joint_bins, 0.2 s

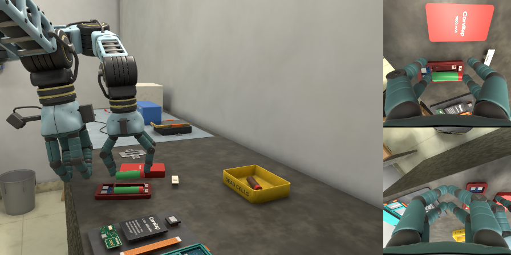R joints 116 23 -113 121 94 -67 0, 380 -31 957, 17 1 -99, -7 100 0, 0, tips 19 -5 131, 19 8 130, -19 6 131, -19 -7 131. L joints 101 34 -109 107 -91 74 77, 458 102 919, 10 1 -100, 99 8 10, 71, tips 19 44 131, 19 -44 131, -19 -38 131, -19 39 131. Torso joints 692. Base. Camera 561 -544 1178, 6 97 -24, 100 -5 5

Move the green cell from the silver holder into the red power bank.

128 128 128 128 128 128 128 0 128 128 128 128 128 128 128 128 128 128 128 128 128 128 128 128 128 128 128 163 128 128 128 128 128 128 128 128 128 128 128 128 128 128 128 128
